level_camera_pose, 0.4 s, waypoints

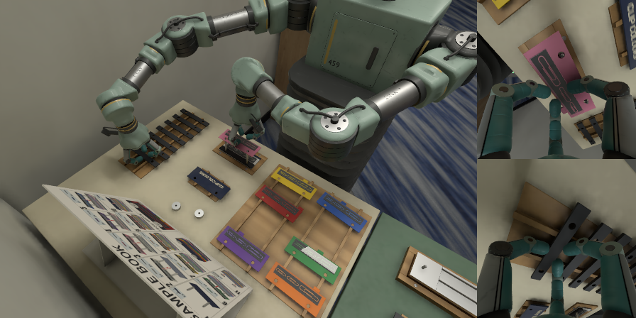R -309 704 591, 7 99 8, 62 -11 78, 22, tips 0 -20 133, 16 10 132, -15 10 131. L 20 642 615, -4 100 -4, -61 -6 -79, 24, tips 0 26 133, 13 -10 131, -14 -10 131. Base. Camera 708, 1 77 64, 100 -1 0
R423676398507599508562489578022t500500500i500500500m500500500 L505660404496600496439494421024t500500500i500500500m500500500 B500500500

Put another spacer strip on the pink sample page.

R423677398507599509562489578006t500504498i496497498m503497499 L505662404496600496439494421009t500495497i499503499m501503499
